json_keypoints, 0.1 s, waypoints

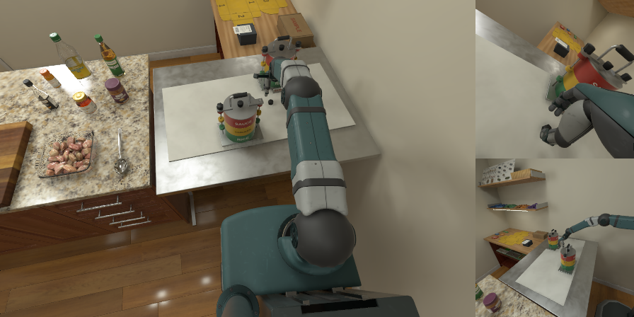R 805 -36 118, -11 9 -99, 98 -18 -12, 37, tips 15 21 124, 24 72 125, 6 73 125. Base. Head -4 62. Camera 4 168 934, 46 -3 -88, -7 -100 0
{"arm": {"points": [817.7, -46.5, 236.7, 777.0, -30.5, 121.3, 832.7, -40.8, 114.4], "thumb": [15.3, 20.9, 124.1], "index": [24.1, 72.5, 125.5], "middle": [6.3, 73.3, 125.0]}, "base": [0.0, 0.0, 0.000], "head": [-0.074, 1.086]}

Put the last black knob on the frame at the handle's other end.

{"arm": {"points": [815.6, -68.7, 199.8, 786.1, -65.0, 80.1, 842.8, -71.9, 79.6], "thumb": [15.4, 20.6, 124.1]}, "head": [-0.061, 1.072]}
